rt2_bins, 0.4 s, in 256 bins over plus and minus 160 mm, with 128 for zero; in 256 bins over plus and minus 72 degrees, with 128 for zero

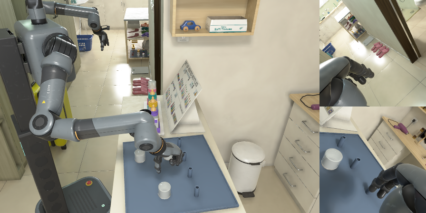R 257 -646 959, 0 0 -100, 100 0 0, 64, tips 17 6 123, 27 87 125, 6 87 124, -13 40 66. L 518 424 1118, 1 0 -100, -64 -77 0, 96, tips 17 13 122, 29 -106 123, 6 -107 125, -18 -107 121. Camera -177 -1183 1627, 51 69 -51, 81 -59 0

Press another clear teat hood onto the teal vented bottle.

0 105 109 101 128 128 128 82 128 128 128 128 128 128 128 128 128 128 128 128 128 128 128 128 128 128 0 128 128 128 128 128 128 128 128 128 128 128 128
